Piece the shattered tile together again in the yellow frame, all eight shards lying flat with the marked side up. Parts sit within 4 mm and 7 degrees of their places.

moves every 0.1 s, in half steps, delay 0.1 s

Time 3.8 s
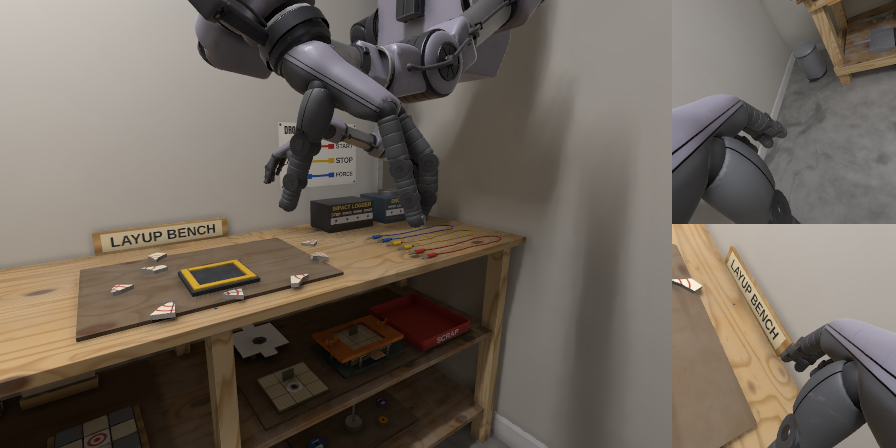C513 R460536531497600498406497534096t515488623i526605624m505606625r484606622l460602603e557510556 L506518327496600498405497532096t515512623i526395624m505394625r484394622l460398603e535478398

hold
Lm500502500
Lm500519499r501511501l500502501
Lm500544485r504542494l505524507
Lm500554462r505562467l511553495
Li500501500m500539457r503549448l512559467
Lm500516470r501520459l507536454
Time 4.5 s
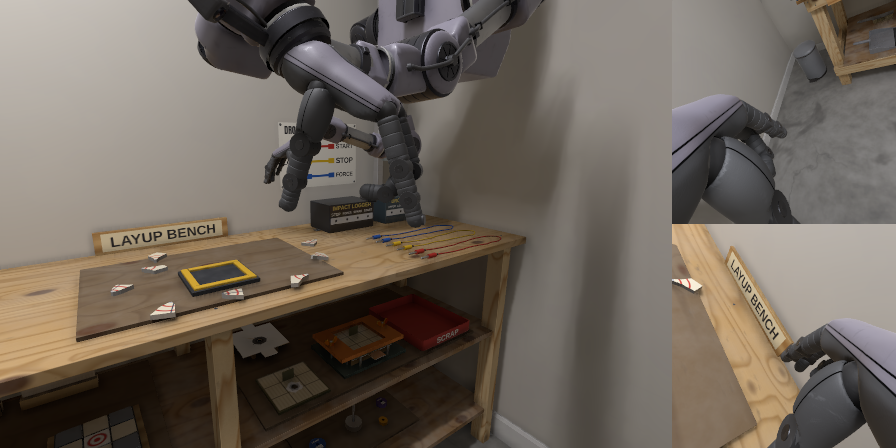C513 R460536531497600498406497534096t515488623i526605624m505606625r484606622l460602603e557510556 L506518327496600498405497532073t515512623i526395625m505453590r489457589l472453596e535478398

Lm500504488r500503481l501509467
Li500499500m500501494r500501493l499498486
Li500501501m500500496r500500495l500499494
R494494500501498503500 L504502499500504500500t500497501i499508501m500500497
R484486503503498505500 L509506499500512500500t500493501i499512501
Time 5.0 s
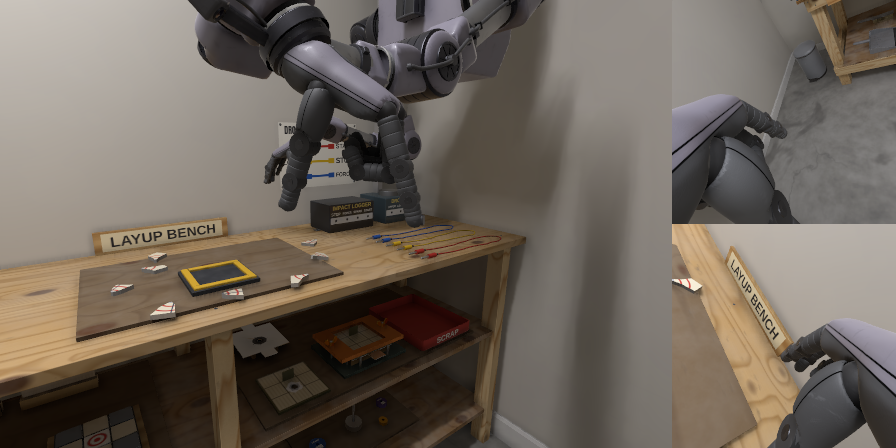C513 R460535531496600499406497534096t515488623i526605624m505606625r484606622l460602603e557510556 L506518327496600498406497533069t515512623i526399626m505456575r489460567l473462560e536478398

R477476505503496509500 L519512500500522500500t500490501i499512500r500500499
R473472506503496511500 L529518501500530500500t500489501i499510500
R471468506503496511500 L538524499501536498500t500490500i499510500
R469466505505494512500 L539524497499538497500t500490500i500505500
R469464505505494512500 L540524498498538499500t500490500i500505500
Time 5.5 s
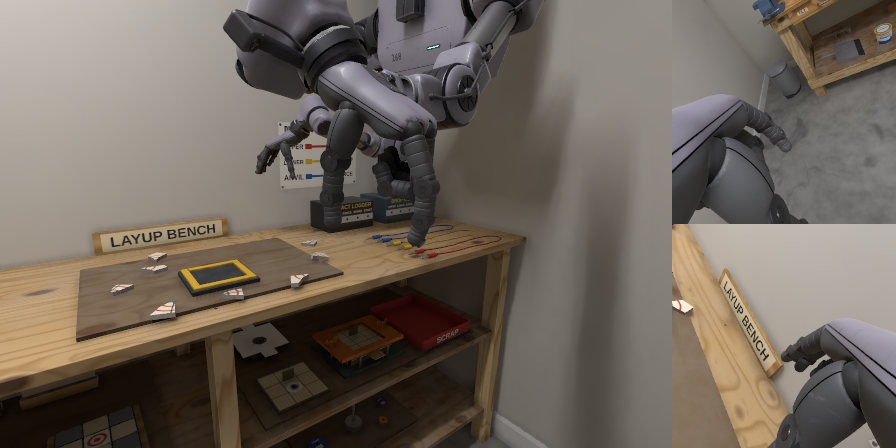C513 R452527533486599502405486529096t515488623i526605624m505606625r484606622l460602603e550511561 L514523327497600499419498559044t515495625i524416626m505456575r489460566l473462560e547492402

R471466506505494512500 L542526499500538500500t500496500i500506500m500500499l500500499
R472464504505494512500 L540526498500538500500t501485499i499519497m500500497r500500498l500500498
R474466502505494512500 L538524499500538500500t500500499i500500499m500501500r500500501l500501500
R476468503505496512500 L540524498500538500500t500499500i500498500m500500501r500500501l500500501
R480474502503496509500 L542524499498536499500t499505500i501491501r500500501
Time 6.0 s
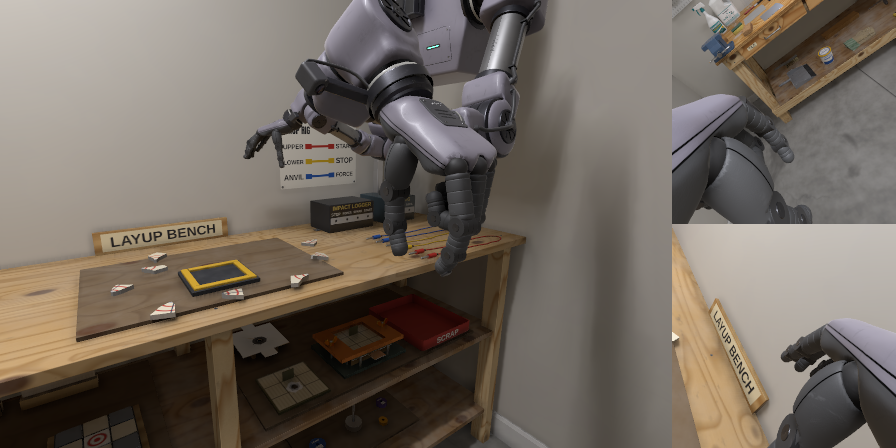C513 R444518534475597505406475524096t515488623i526605624m505606625r484606622l460602603e542511567 L525530326497600500446498584032t515487624i523423625m505457574r489460566l473463559e566503406

R487482500 L540524498498538499500
R496492501501500503500 L540524500500538500500t500501500
L540524498500538500500
L540524498500538500500
R499500502 L540526498500538500500
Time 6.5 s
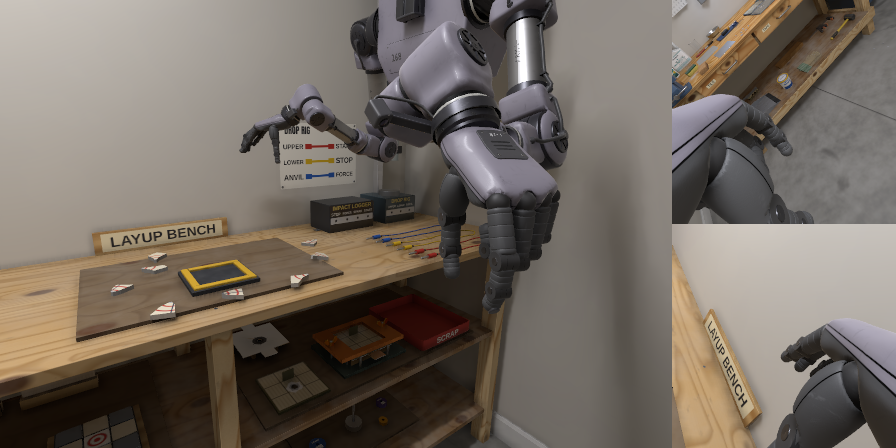C513 R442515534472596505407472523096t515488623i526605624m505606625r484606622l460602603e540511567 L536537326498600501480499598036t515489624i524419625m505456574r489460566l473462560e590507406

L540524498498536499500
L540524500498536499500
L540524498500538500500
L540524498499538502500
L542524499499538502500
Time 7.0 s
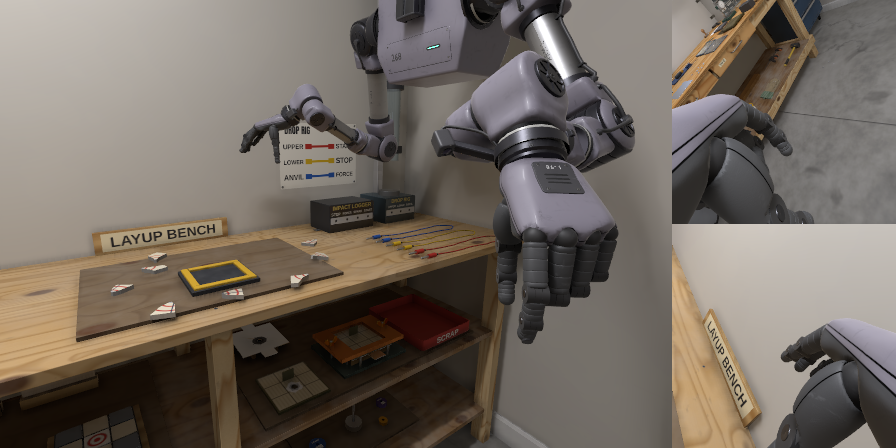C513 R442515534473596505407472523096t515488623i526605624m505606625r484606622l460602603e540511568 L547543326499600500516500599036t515489624i524419625m505456574r489460566l473462560e614502404

L542524499500538500500
L540522498500536500500
L540524498499536502500
L540526498499538502500
L540524498499538502500
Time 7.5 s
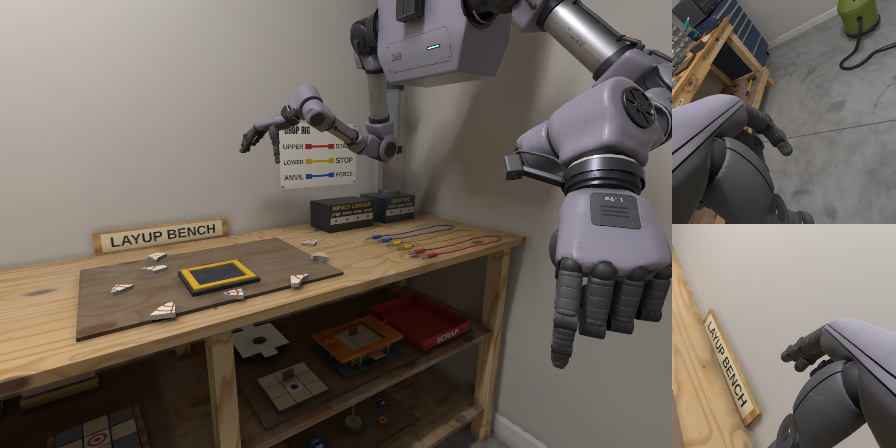C513 R442515534473596505407472523096t515488623i526605624m505606625r484606622l460602603e540511568 L559550325499600500551501586036t515489624i524419625m505456574r489460566l473462560e634488399

L540524498500538500500
L542524499500538500500
L540524498499538502500
L540524498499538502500
L540524498500536500500
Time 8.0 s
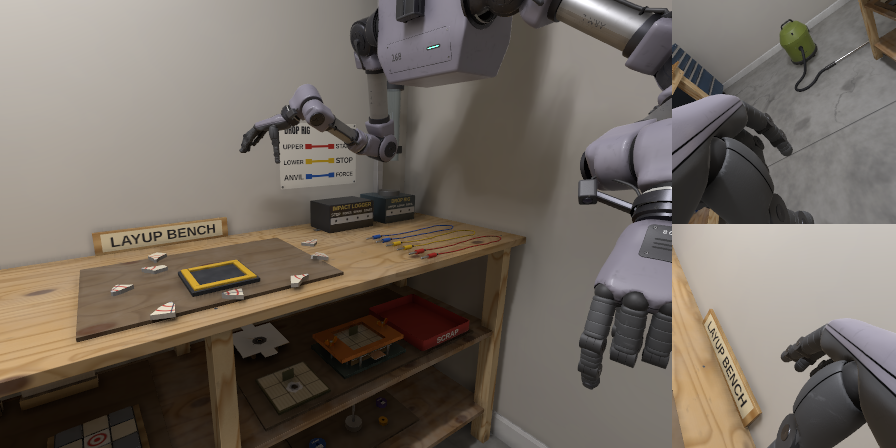C513 R442515534473596506407472523096t515488623i526605624m505606625r484606622l460602603e540511568 L570557325498600500578501562036t515489624i524419625m505456574r489460566l473462560e642476393

L540524498498538499500
L542524499498538499500
L542524499500538500500
L540524498502540501500
L536522499500538500500
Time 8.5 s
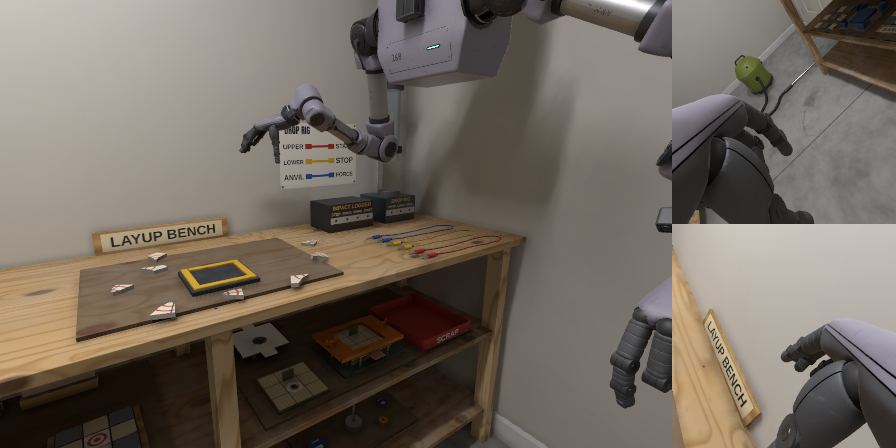C513 R442515534472596506407472523096t515488623i526605624m505606625r484606622l460602603e540511568 L582564324498600500595502531036t515489624i524419625m505456574r489460566l473462560e640471388

L534522500500538500500
L529518501500532500500
L516510501499520502500
L510506501500512500500
hold
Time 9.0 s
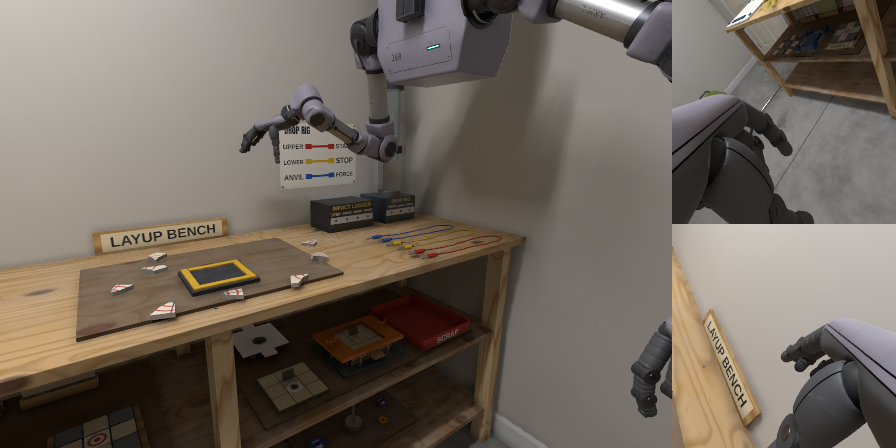C513 R442515534472596506407472523096t515488623i526605624m505606625r484606622l460602603e540511568 L588568324497600500600503507036t515489624i524419625m505456574r489460566l473462560e634475386

hold
hold
B500501499
B500502495
B499504489
B498506484
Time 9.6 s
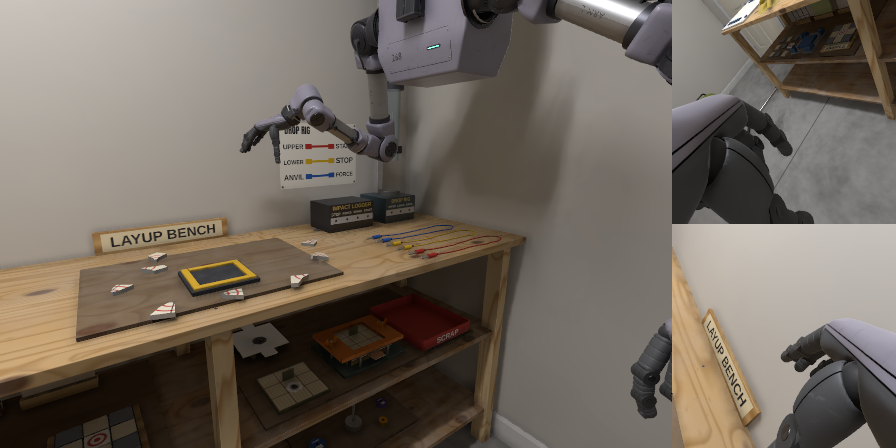C513 R443515535472596506407472524096t515488623i526605624m505606625r484606622l460602603e542511568 L587568323498600500600502505036t515489624i524419625m505456574r489460566l473462560e633475385

B498509478
B498511473
B497512469
B497514464
B497516459
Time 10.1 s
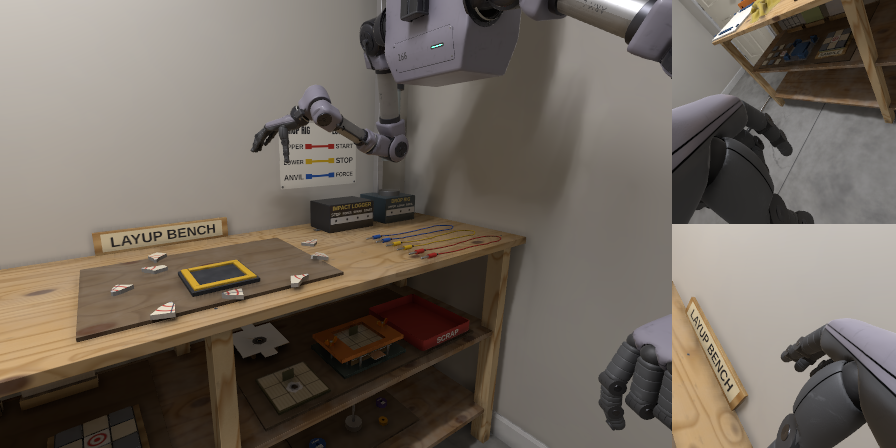C513 R452515543473596509410472533096t515488623i526605624m505606625r484606622l460602603e554511566 L573568318498600500600502495036t515489624i524419625m505456574r489460566l473462560e625475374

B496518454
B496520450
B496522445
B496523442
B495525438
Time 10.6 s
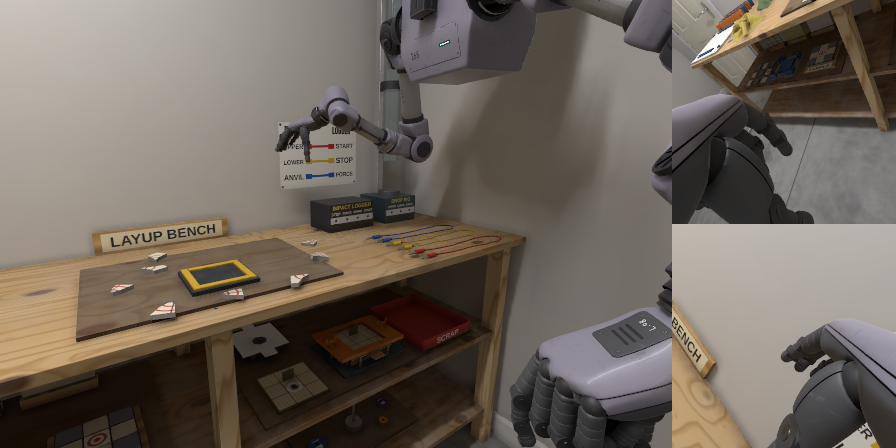C513 R470515556475596513418472549096t515488623i526605624m505606625r484606622l460602603e576511558 L546568312498600501597502476036t515489624i524419625m505456574r489460566l473462560e607475356

B495526435
B495527432
B495528428
B495529426
B495531423
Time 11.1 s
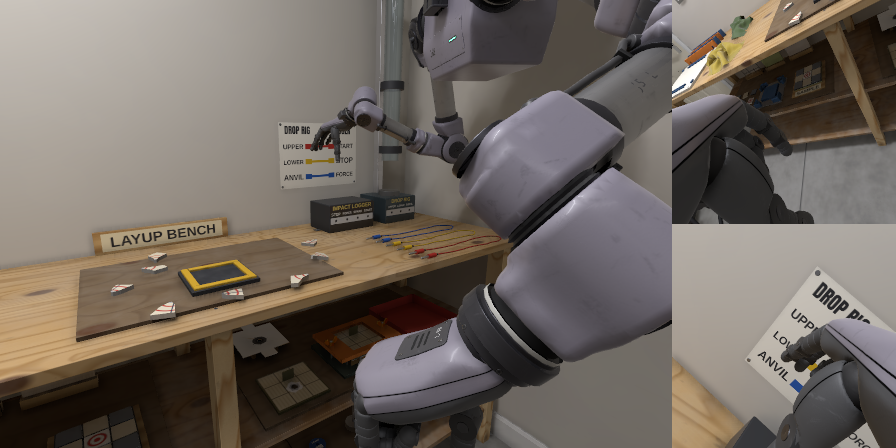C513 R499515568480596519433472569096t515488623i526605624m505606625r484606622l460602603e602511542 L509568313498600501588502452036t515489624i524419625m505456574r489460566l473462560e578475339

B495532421
B495533418
B495533417
B494532418
B494533415
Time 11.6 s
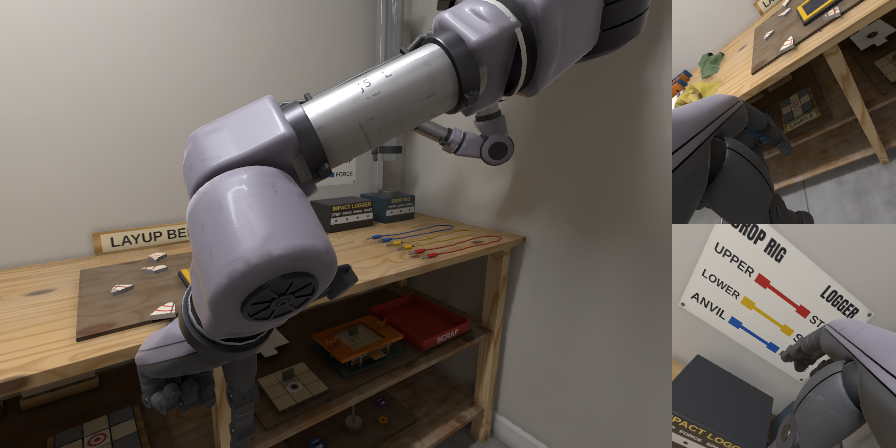C513 R535515571486596525458472586096t515488623i526605624m505606625r484606622l460602603e625511515 L466568325499600502569502427036t515489624i524419625m505456574r489460566l473462560e539475329

R500500500500500500500 B495534415
B495534415
B494534415
B494534415
B495534416
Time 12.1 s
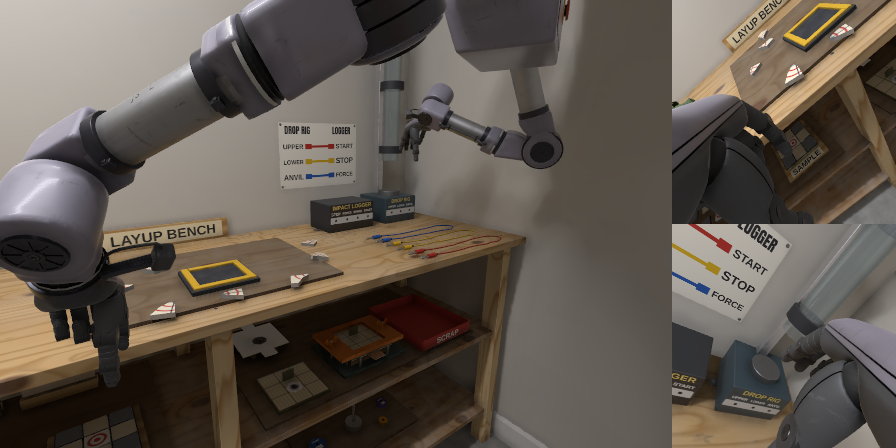C513 R572515563495596528488472595096t515488623i526605624m505606625r484606622l460602603e640510481 L428568352499600502542502409036t515489624i524419625m505456574r489460566l473462560e498475332

B495532419
B495531420
B495531422
B495530425
B495529427
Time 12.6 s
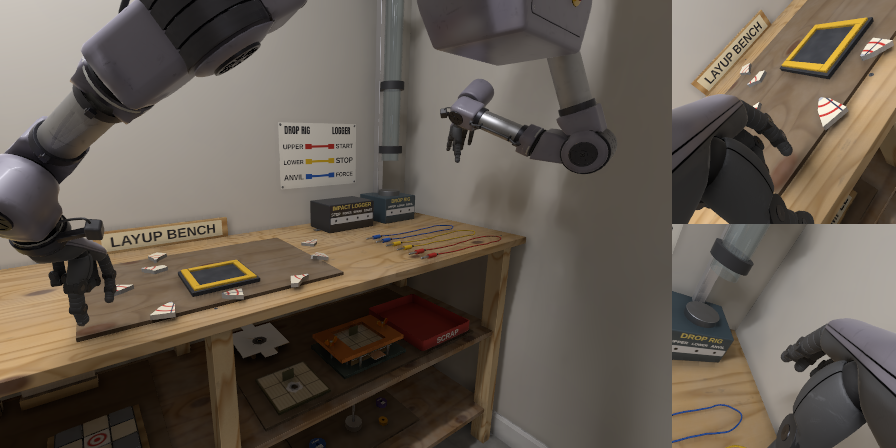C513 R603515544503596528518472594096t515488623i526605624m505606625r484606622l460602603e642510446 L401568388500600502512502401036t515489624i524419625m505456574r489460566l473462560e462475347

B495528430
B495526434
B495525437
B495524439
B496522443
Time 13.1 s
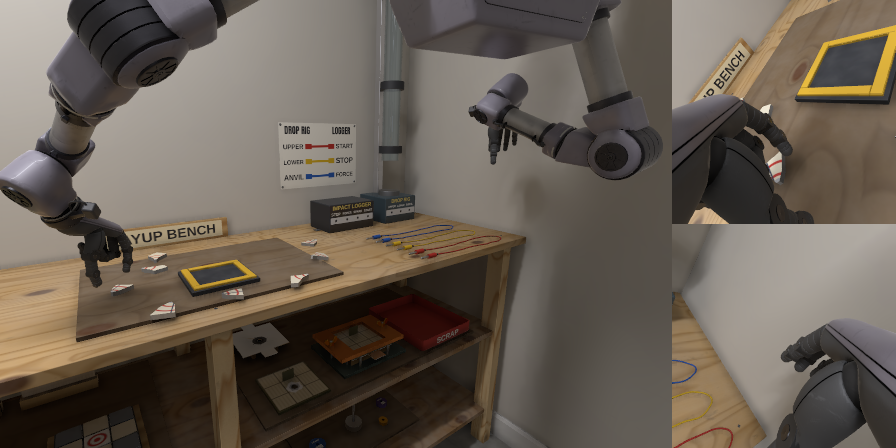C513 R624515522511596526541472587096t515488623i526605624m505606625r484606622l460602603e636510417 L388568423501600502485502401036t515489624i524419625m505456574r489460566l473462560e437475367

B496520448
B496519453
B497517457
B497515461
B497513466
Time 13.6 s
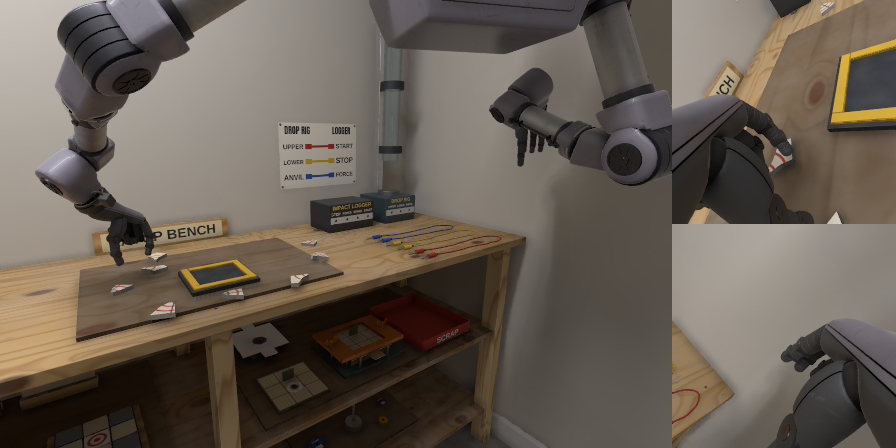C513 R635515503515596523557472577096t515488623i526605624m505606625r484606622l460602603e628510398 L385568450501600502467502406036t515489624i524419625m505456574r489460566l473462560e423475385

B497512471
B498510477
B499507481
B499505487
B499503492
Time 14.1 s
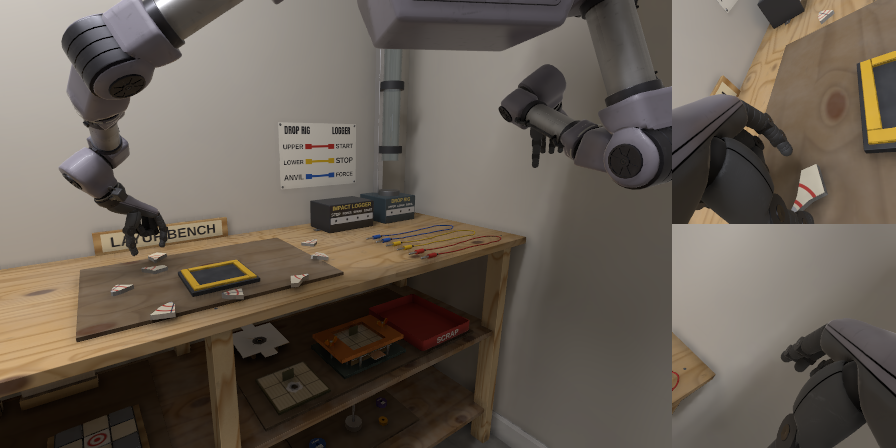C513 R639515492518596522564472571096t515488623i526605624m505606625r484606622l460602603e623510390 L385568464501600502458502409036t515489624i524419625m505456574r489460566l473462560e418475394

hold
hold
hold
hold
L501512503
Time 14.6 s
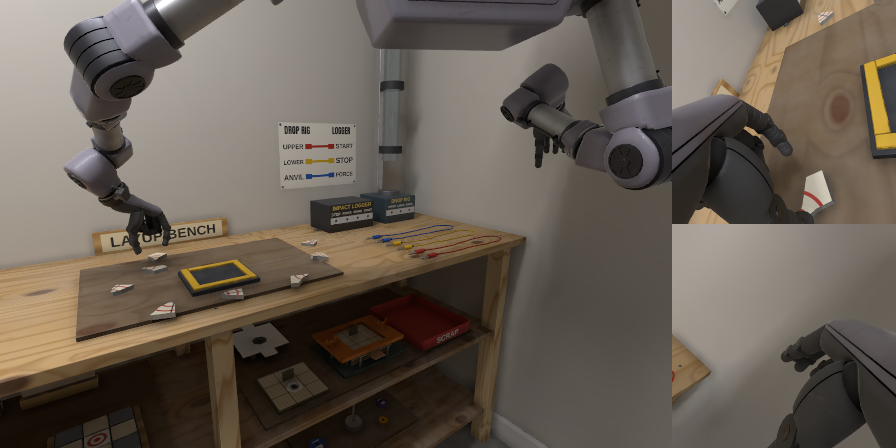C513 R639515491518596522565472571096t515488623i526605624m505606625r484606622l460602603e622510390 L385568465501600502458502409036t515489624i524419625m505456574r489460566l473462560e417475395

L503526505500502500500
L504536508
L504538508500502500500
L505538506
L503534503500502500500
